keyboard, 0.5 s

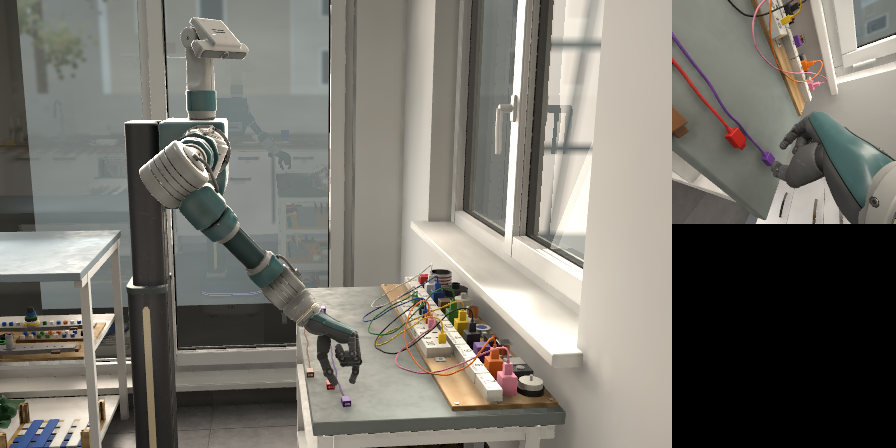R 18 586 1309, 13 88 -46, 97 -3 22, 11, tips 15 28 124, 15 65 125, 6 43 74, -10 40 66, -22 39 59. Base. Camera 1434, 0 20 98, 100 -1 0

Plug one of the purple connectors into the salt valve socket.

> d2 f26 s7 k15 l3
